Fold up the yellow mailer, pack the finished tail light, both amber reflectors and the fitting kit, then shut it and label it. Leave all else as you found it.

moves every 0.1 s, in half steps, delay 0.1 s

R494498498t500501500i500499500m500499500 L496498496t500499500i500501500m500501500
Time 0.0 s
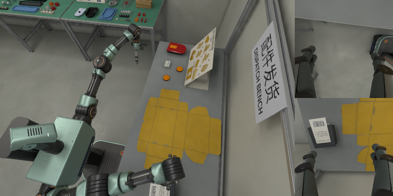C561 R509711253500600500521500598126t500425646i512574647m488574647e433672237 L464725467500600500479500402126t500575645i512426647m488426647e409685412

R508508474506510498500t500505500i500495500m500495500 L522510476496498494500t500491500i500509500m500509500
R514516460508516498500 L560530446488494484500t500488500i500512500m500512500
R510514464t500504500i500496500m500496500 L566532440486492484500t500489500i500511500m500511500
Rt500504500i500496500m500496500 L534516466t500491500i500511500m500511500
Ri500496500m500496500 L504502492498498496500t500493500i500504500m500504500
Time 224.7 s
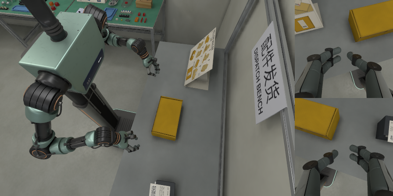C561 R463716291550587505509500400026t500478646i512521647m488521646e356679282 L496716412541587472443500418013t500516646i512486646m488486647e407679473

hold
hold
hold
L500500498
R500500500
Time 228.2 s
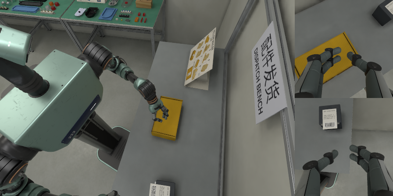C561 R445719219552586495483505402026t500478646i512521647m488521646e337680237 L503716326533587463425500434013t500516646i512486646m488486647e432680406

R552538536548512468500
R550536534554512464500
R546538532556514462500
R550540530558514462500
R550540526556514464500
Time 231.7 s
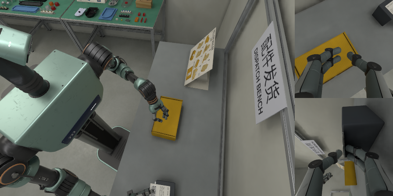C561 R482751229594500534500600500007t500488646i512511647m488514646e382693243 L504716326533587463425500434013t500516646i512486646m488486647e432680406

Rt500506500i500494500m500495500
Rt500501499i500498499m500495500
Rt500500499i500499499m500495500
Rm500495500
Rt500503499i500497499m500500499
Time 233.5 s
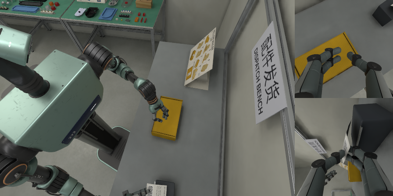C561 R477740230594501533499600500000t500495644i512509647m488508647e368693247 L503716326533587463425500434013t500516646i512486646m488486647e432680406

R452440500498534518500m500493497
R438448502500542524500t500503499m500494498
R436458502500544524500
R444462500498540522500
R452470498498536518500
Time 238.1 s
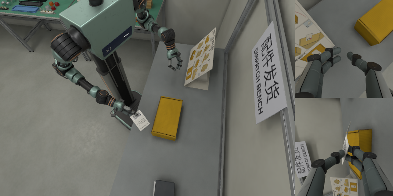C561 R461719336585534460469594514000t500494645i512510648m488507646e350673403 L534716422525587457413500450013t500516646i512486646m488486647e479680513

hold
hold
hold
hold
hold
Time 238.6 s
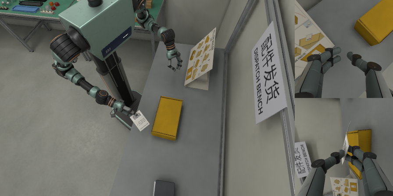C561 R460719335585534460469594514000t500494645i512510648m488507646e351673404 L533716421525587457413500450013t500516646i512486646m488486647e479680514

hold
hold
R506500500502498500500 L498500492500502500500
R546504504506486498500 L498508462494514498500
R592510508514474498500 L496518428486530498500
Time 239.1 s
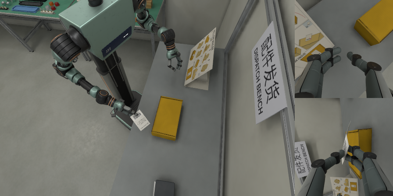C561 R462719336586535461469594515000t500494645i512510648m488507646e351674404 L533717420525587456413500451013t500516646i512486646m488486647e479680513

R616514508522460498500 L496522412480546496500
R620516507526450498500 L498520414476556496500
R620520507528444496500 L498520418474562496500
R612526508528446496500 L498520422474562496500
R588538504520458496500 L496520422474562494500
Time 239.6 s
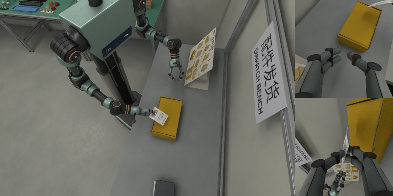C561 R491724339594535504465591520000t500494645i512510648m488507646e373690390 L532722399502576434400498494013t500516646i512486646m488486647e477689497

R558546500512474498500 L496520422474562494500
R526534500 L496518422474562496500
R508512502 L496518422472562496500
L496518422472560494500
L494520418474560494500
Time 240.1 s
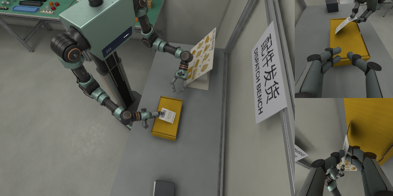C561 R502731340592533521463590522000t500494645i512510648m488507646e389694378 L531727378466559427411506546013t500516646i512486646m488486647e488693475

L494520412478552494500
L494520412482542496500
L494514444490524498500
L496504480
hold
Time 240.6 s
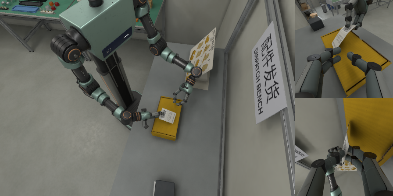C561 R502731340592533521463590522000t500494645i512510648m488507646e389694378 L530731359443549435433518572013t500516646i512486646m488486647e502687448

hold
hold
hold
hold
L500500500
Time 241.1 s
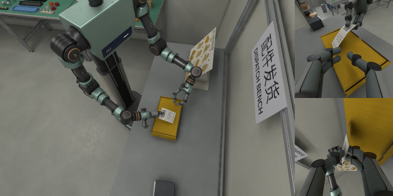C561 R502731340592533521463590522000t500494645i512510648m488507646e389694378 L529731359443550435433518572013t500516646i512486646m488486647e502687447

hold
hold
hold
L500498502
R500500500496498502500
R500498502486494506500
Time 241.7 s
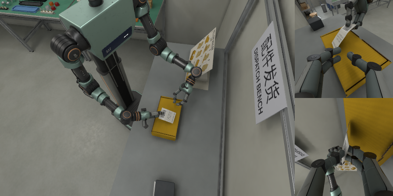C561 R502731340592533521463590522000t500494645i512510648m488507646e389694378 L530732359443550435433518572013t500516646i512486646m488486647e502687447

R502496502476490510500
R502496504474490512500
R502498504474490512500
R502498504474490512500
R502498502478492508500
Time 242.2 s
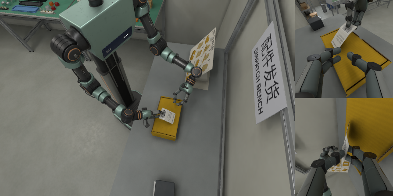C561 R503731340587544521454589503000t500494645i512510648m488507646e391694379 L530731359443550435433518572013t500516646i512486646m488486647e502687447

hold
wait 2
R498498500500500500500
R498498502
R498496502
R498496504
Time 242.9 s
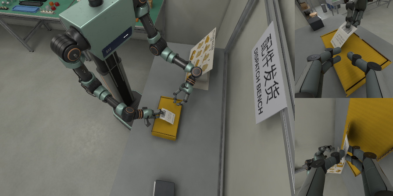C561 R503731340585549519451587492000t500494645i512510648m488507646e393694380 L530732359443550435433518572013t500516646i512486646m488486647e502687447

hold
hold
hold
R506506500
R512514502500500502500
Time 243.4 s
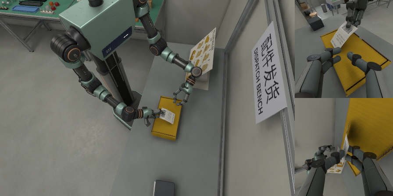C561 R503731341585549519451587492000t500494645i512510648m488506646e393694381 L530732359443550435433518572013t500516646i512486646m488486647e502687447

R508518502500500504500
R498520502502500510500 L496500498
R490518502504500514500 L484504476
R488518504506500520500 L470512450
R490518502508500528500 L464522438
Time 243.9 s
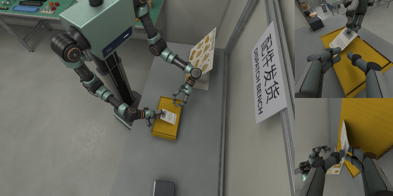C561 R504736341581555520445583494000t500494645i512510648m488507646e396694380 L528732356443550434433518572013t500516646i512486646m488486647e502687446

R494518500510500534500 L466530440502500498500
R498518500510500534500 L474538450
R500514502508500530500 L480540460
R500508502504500518500 L486536474
L490526486
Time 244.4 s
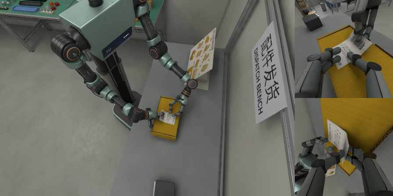C561 R502741341564573525425566500000t500494645i512510648m488506646e403694378 L521742343443550435433518572013t500516646i512486646m488486647e502682434

L496514496
R498496504500500500500
R498498502 L496506504m500498501
hold
hold
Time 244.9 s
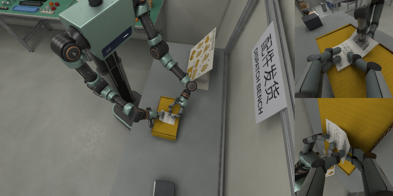C561 R502742342563574525424565500000t500494645i512510648m488507646e405694378 L521744341444550434433519572013t500516646i512486646m488487646e504679431

hold
Rt500502499i500499499m500497498 Lm500497502
Rt500499500i500499500m500500501
Rt500498500i500502500m500502500
Rt500497500i500503500m500503500
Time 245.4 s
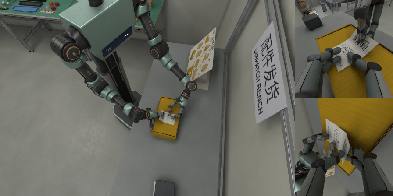C561 R502742341563574525424565500000t500494645i512510648m488507646e405694378 L521744341444550434433519572013t500516646i512486646m488487646e504679431

Rt500496500i500504500m500505500 Lm500496502
Rt500493500i500506499m500508500
Rt500494501i500504499m500508500
Rt500495501i500502499m500507500 Lm500496502
Ri500500499m500506500
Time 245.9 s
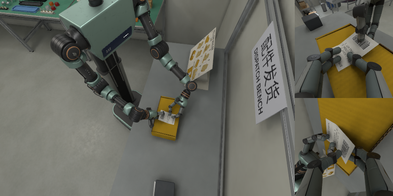C561 R502742342563574525424565500011t500486645i512516647m488514646e405694378 L521744341444550434433519572013t500516646i512486646m488486646e504679431

Ri500499499 Lm500495502
hold
hold
R494496500i500499500 Lm500495503
R490494502m500501501
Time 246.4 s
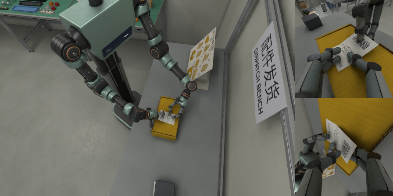C561 R503742342563574525424565500015t500485646i512515647m488518646e405694378 L521744341444550434433519572013t500516646i512486646m488486646e504679431

R488494502 Lm500494503
R482492504m500497500
R466484510500500498500m500496500
R450478514498498496500 Lm500492503
R448464514486484486500 L496506506502500500500m500494502
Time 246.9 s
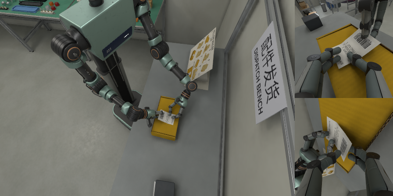C561 R498739343563573525425566500013t500485646i512514647m488516647e402694379 L521744341443550434433519572014t500516646i512486646m488485647e504680431

R460456508472466474500 L498504506
R476456502458450466500 L502492510m500497501
R488460494448440460500 L506480522
R494472490442434456500 L512478546m500501499
R496486490442432456500 L516486566m500504498
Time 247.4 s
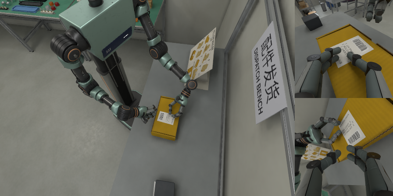C561 R491729343572564528453574453013t500485646i512514647m488515647e388694378 L521742344443551435433518572016t500516646i512486646m488481649e502681433

R502496488442434458500 L518496570
R508500482442434458500 L516504562m500503499
R514500476444434458500 L512516542
R518500472442432458500 L506524524
R522500472442432456500 L502518510
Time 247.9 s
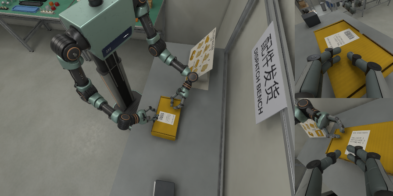C561 R493728339573554543519543412013t500485646i512514647m488515647e388693366 L525743358443551435433518572014t500516646i512486646m488485647e501687445

R524500476442434456500
R526500480440432456500
R534504484444436460500
R558518494466460476500
R578534502486484490500
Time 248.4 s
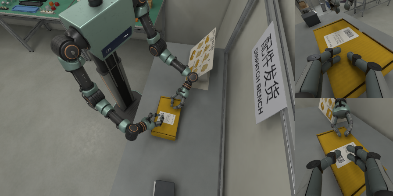C561 R500729333564552556572485432013t500485646i512514647m488515647e403691355 L526744359443550435433519572014t500516646i512486646m488485647e502686445

R582550506 Lm500501500
R568558502
R544554500
R526542500
R510524500
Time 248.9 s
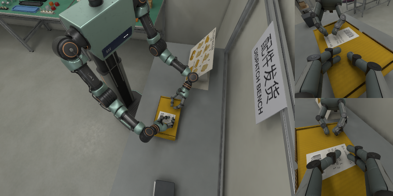C561 R517742334563552557574482435013t500485646i512514647m488515647e423686351 L526744359443550434433519572013t500516646i512486646m488485646e502686445

hold
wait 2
Lm500502500
Rm500502501
R494504504
R478504508
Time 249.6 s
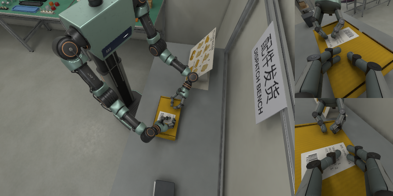C561 R518743334564552557573482435012t500485646i512514647m488513646e425685350 L526744359443550434433519572014t500516646i512486646m488485647e502686445

R460504512m500502501
R448504514
R444504516
R446504514m500496499
R446504516m500495498
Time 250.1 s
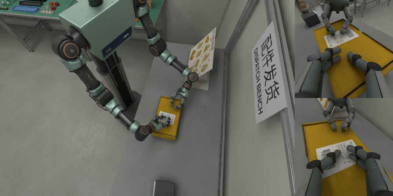C561 R509744336564553556573481435015t500485646i512514647m488519648e417689354 L526744359443550434433519572014t500516646i512486646m488485647e502686445

R446502518m500494498 Lm500502500
R450502522m500494498
R468502534
R488502542m500496499
R510502546m500496499
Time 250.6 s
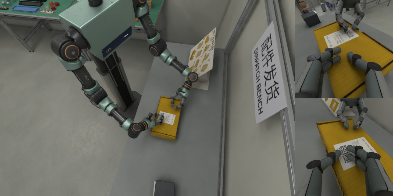C561 R499744342564553556573482435013t500485646i512514647m488515646e405692360 L526744359443550434433519572013t500516646i512486646m488485647e502686445

R524502538
R536502520 Lm500502499
R542502502m500500501
R546502490m500503502
R548502488m500506503
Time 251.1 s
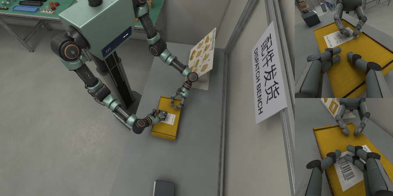C561 R506744347563552557573482435009t500485646i512514647m488507644e410692364 L526744359443550434433519572014t500516646i512486646m488485647e502686445

R550502486m500508504
R548502486m500510504
R548502486m500511504
R542502486m500512504 Lm500503499
R526502492m500512504
